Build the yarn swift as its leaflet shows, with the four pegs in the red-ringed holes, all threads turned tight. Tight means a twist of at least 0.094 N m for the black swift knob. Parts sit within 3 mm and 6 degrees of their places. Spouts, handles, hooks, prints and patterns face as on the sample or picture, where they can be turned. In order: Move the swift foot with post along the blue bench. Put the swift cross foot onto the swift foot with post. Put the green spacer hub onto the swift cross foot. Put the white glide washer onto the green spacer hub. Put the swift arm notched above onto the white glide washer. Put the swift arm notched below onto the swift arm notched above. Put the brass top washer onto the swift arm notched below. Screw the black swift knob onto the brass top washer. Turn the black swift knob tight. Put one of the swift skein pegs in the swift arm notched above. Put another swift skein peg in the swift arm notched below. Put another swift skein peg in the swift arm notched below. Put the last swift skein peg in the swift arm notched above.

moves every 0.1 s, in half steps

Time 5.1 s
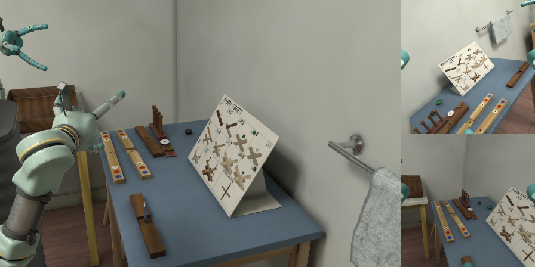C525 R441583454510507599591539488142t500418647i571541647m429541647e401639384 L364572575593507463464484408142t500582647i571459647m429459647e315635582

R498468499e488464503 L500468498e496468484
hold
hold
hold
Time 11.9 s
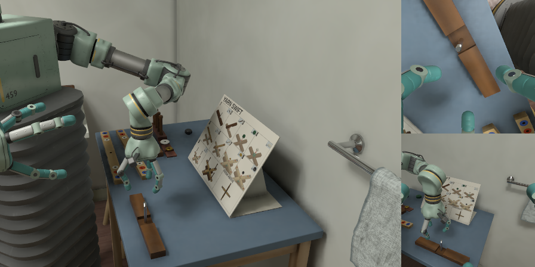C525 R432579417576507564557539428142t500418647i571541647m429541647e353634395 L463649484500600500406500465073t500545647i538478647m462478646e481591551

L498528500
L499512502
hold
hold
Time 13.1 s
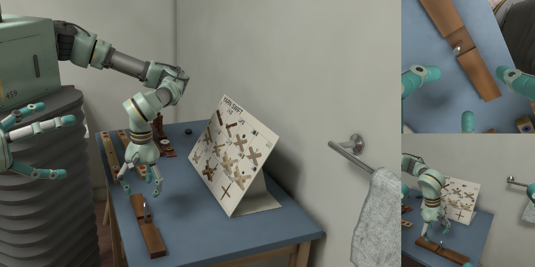C525 R432579417576507564557539428142t500418647i571541647m429541647e353634395 L463652484500600500406500465073t500545647i538478647m462478646e480593552

hold
L500514502
L500532502
L500558500500502500500e491522498
L500574500e489526497
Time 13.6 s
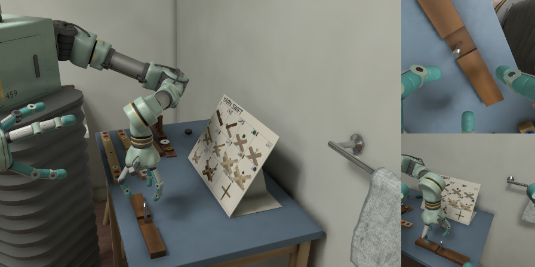C525 R432579417576507564557539428142t500418647i571541647m429541647e353634395 L463656484500600500406500465073t500545647i538478647m462478646e479595552

L500580500
L498576500
L498562500
L498544500
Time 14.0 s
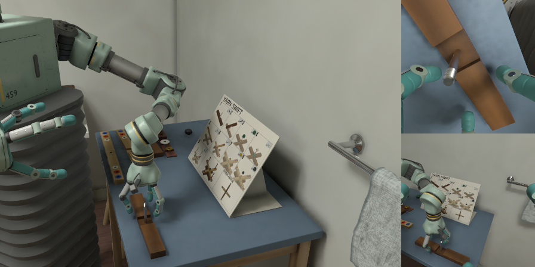C525 R432579417576507564557539428142t500418647i571541647m429541647e353634395 L464669483500600500406500466073t500545647i538478647m462478646e477600552

L499526502
hold
hold
Lt500496500i496502500m503502500
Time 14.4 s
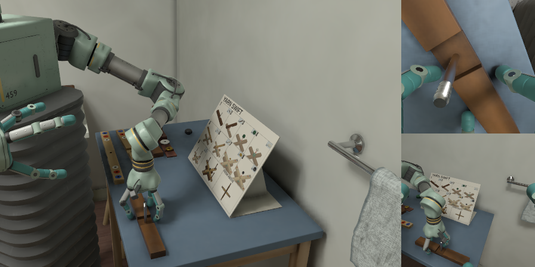C525 R432579417576507564557539428142t500418647i571541647m429541647e353634395 L463672484500600500406500466073t500545647i538478647m462478646e476602552

Lt500488500i490506500m510506500
Lt500488500i490506500m510506500
Lt500498500i498501500m501501500
Lt500495498i494504498m506504498
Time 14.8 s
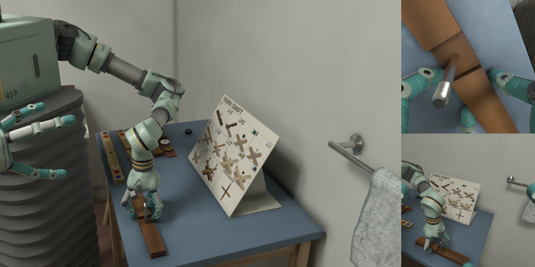C525 R432579417576507564557539428142t500418647i571541647m429541647e353634395 L463672484500600500406500466056t500536647i531482647m468482647e476602552

Lt500489496i486508495m514508495
Lt500483494i480512492m520512492
hold
Lt500482494i484512493m514511494
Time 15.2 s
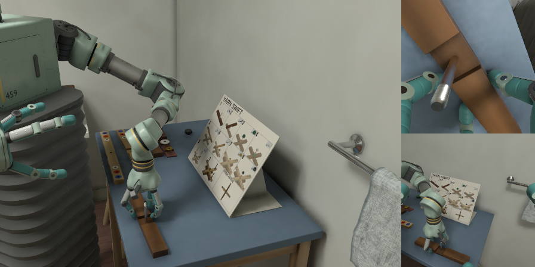C525 R432579417576507564557539428142t500418647i571541647m429541647e353634395 L463673484500600500406500466044t500534646i523484645m478485644e476602552

Lt500481494m511510495
Li486513493
hold
Lt500482495i487514494
L499490502
L499480502i488515493m510511495
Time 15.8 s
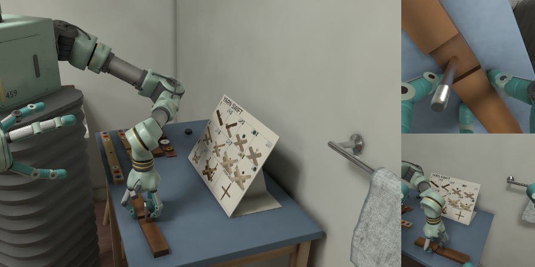C525 R432579417576507564557539428142t500418647i571541647m429541647e353634395 L463672484500600500406500466043t500534646i523483645m478485644e476602552

L507466502500504500500
L522456505500514500500
L539456509500526500500
L552464512499534502500t500481494i488516493m509511496
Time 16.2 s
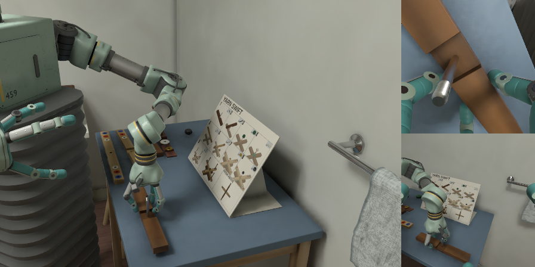C525 R432579417576507564557539428142t500418647i571541647m429541647e353634395 L466667484500600500404500472043t500534647i523484645m478485644e478597552

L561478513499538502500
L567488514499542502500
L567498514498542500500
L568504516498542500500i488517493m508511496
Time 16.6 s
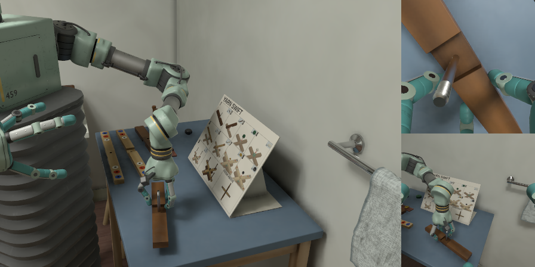C525 R432579417576507564557539428142t500418647i571541647m429541647e353634395 L477664486499600499400499495043t500535647i523485645m478485644e481591555

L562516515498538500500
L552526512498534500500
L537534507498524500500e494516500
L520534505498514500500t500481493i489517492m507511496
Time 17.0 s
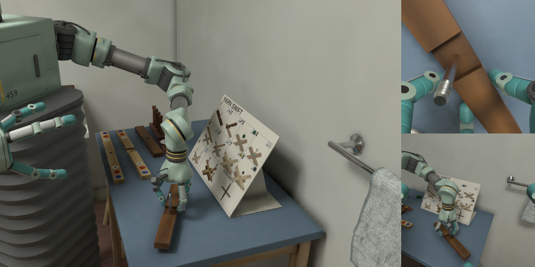C525 R432579417576507564557539428142t500418647i571541647m429541647e353634395 L486668488498600499401498514043t500535647i523485645m478485645e481591556

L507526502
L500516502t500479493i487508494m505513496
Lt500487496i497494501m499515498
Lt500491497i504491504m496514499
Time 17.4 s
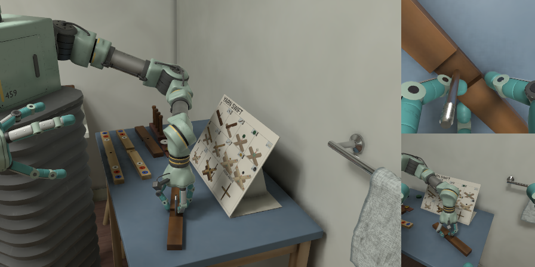C525 R432579417576507564557539428142t500418647i571541647m429541647e353634395 L487672488497600499402498517030t500530645i511494639m480483645e480593556

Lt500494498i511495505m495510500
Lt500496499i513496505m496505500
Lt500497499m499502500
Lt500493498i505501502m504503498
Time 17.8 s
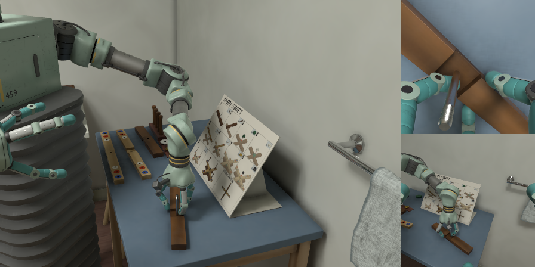C525 R432579417576507564557539428142t500418647i571541647m429541647e353634395 L487672488498600498402498517040t500531646i518490642m473485646e480593556

Lt500493498i501503500m506504498
Lt500498499i500501500m502502499
Lt500501500i500499500m499500500
Lt500502500i502499500m497499500
Lt500503500i503498501m496498500
Lt500504500i505497501m495498500
Lt500508500i516490504m493496500
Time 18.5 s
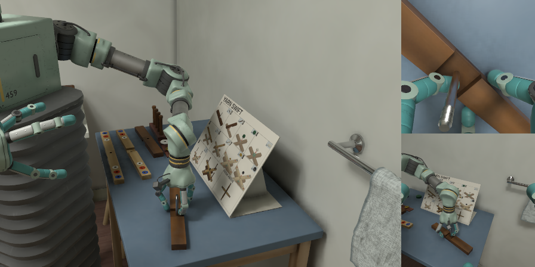C525 R432579417576507564557539428142t500418647i571541647m429541647e353634395 L487672488498600498401498517045t500535646i518490641m469483646e480593556

Li521487505
L498500500t500504501i524486506m497498501
Li523487505
Li522488504
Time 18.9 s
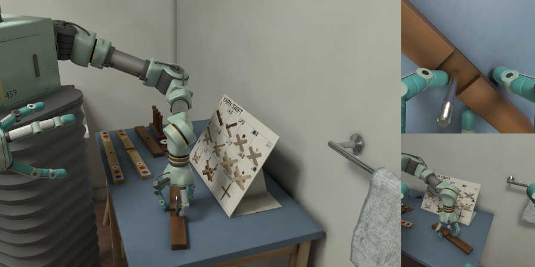C525 R432579417576507564557539428142t500418647i571541647m429541647e353634395 L487671488498600498401498517063t500542647i531482644m464480647e480593556

Li521489503
hold
Li515492503
Lm500499500
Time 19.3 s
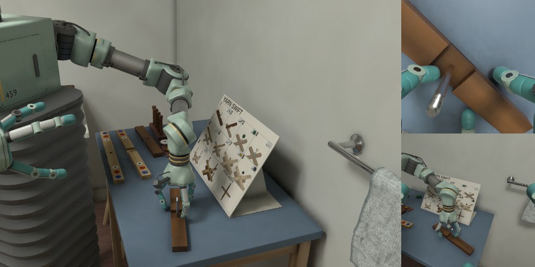C525 R432579417576507564557539428142t500418647i571541647m429541647e353634395 L488671488498600497401499517069t500542647i539477646m464480647e480593557

Li512494503
Li512495502
L498506500t500503500i514494501m497498500
L497496503502500500500
L498490509502492500500
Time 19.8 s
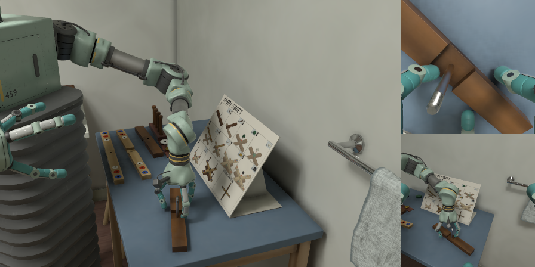C525 R432579417576507564557539428142t500418647i571541647m429541647e353634395 L488671488498600497401499517075t500544647i542475648m463478647e480593557

L501490514504480499500
L503492522506468499500i504499500m499500500
L503494528506460499500i494503499
L502498526504464499500i488506499
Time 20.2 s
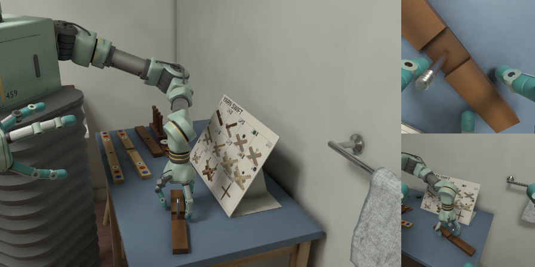C525 R432579417576507564557539428142t500418647i571541647m429541647e353634395 L488670491500600499400500502082t500544647i551472648m462478647e480592559

L502504516i489505499
L502508508502490500500i493503499
L500512502
L499512502
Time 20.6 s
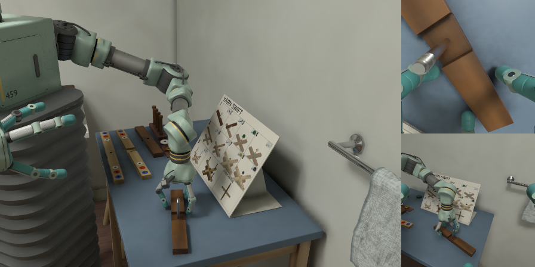C525 R432579417576507564557539428142t500418647i571541647m429541647e353634395 L489671493500600500400500492074t500544647i540477647m461478647e479593560

hold
hold
hold
L498498500t500491500i493504500m507504500
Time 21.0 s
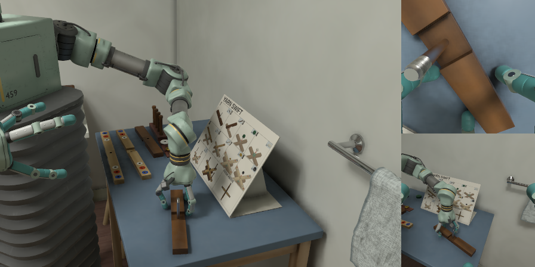C525 R432579417576507564557539428142t500418647i571541647m429541647e353634395 L489673493500600500400500492073t500544647i539477647m462478647e479594560

Lt500488500i490506500m511506500
Lt500488500i490506500m511506500
Lt500494500i496503500m505503500
Lt500496499i497502499m504503499
Lt500490496i489507496m511508495
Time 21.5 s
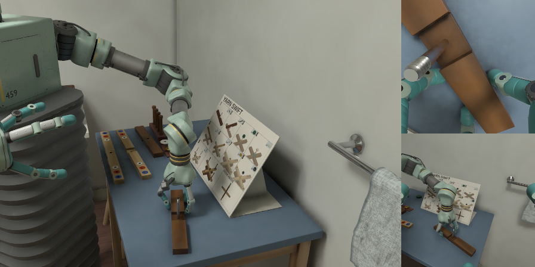C525 R432579417576507564557539428142t500418647i571541647m429541647e353634395 L489673493500600500400500492055t500534647i531482647m470482647e479594560

Lt500484494i481511493m519512492
Lt500482493i480513492m520513491
Lt500481493i485513493m517514492
Lt500482494i485512493m515513493
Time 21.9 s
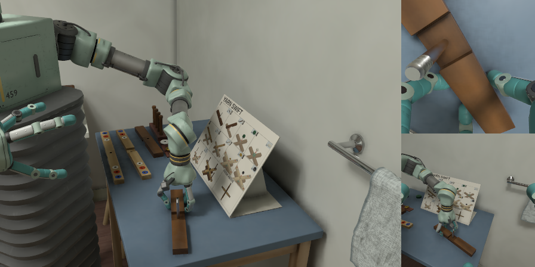C525 R432579417576507564557539428142t500418647i571541647m429541647e353634395 L489673493500600500400500492044t500533646i523483645m477483645e479594560

hold
hold
L499492502500502500500
L498490500500508500500
L496488501500518500500i488512494
